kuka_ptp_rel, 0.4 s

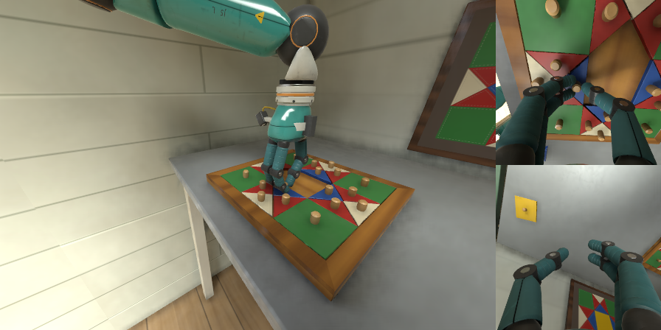R joints 90 114 -51 103 113 -105 -75, 375 -478 303, -1 -1 -100, -5 100 -1, 29, tips 0 -23 146, 12 23 147, -12 22 147. L joints 106 52 -90 103 -90 73 47, 477 101 41, 0 0 -100, 90 -44 0, 8, tips 0 13 146, 12 -11 146, -12 -12 147. Torso joints 422. Base. Camera 184 41 208, 82 40 -41, 44 -90 0

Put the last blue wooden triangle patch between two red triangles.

R: GRIP(29.1)
L: PTP_REL {A1 1.92, A2 1.11, A3 1.37, A4 1.43, A5 2.01, A6 2.03, A7 0.40}
L: GRIP(28.5)
L: SET_thumb({thumb_x 0.0, thumb_y 8.9, thumb_z 0.0})
L: SET_index({index_x 0.0, index_y -8.6, index_z 0.0})
L: SET_middle({middle_x 0.0, middle_y -8.4, middle_z -0.1})
